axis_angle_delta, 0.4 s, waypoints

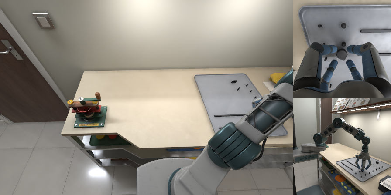R 414 -524 46, 0 0 -100, 72 70 0, 46, tips 0 -33 158, 32 0 158, 0 32 158, -33 0 158. Base. Head -3 52. Camera 16 159 733, 62 -3 -78, -5 -100 0

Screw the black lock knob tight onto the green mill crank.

position: 0.0 -0.1 -1.5; rotation: -0.35 -0.32 -0.88 0.2; gripper: 4.6; thumb: 0.0 0.0 0.0; index: 0.0 0.0 0.0; middle: 0.0 0.0 0.0; ring: 0.0 0.0 0.0
base: 0.0 0.0 0.0
head: 0.1 0.0
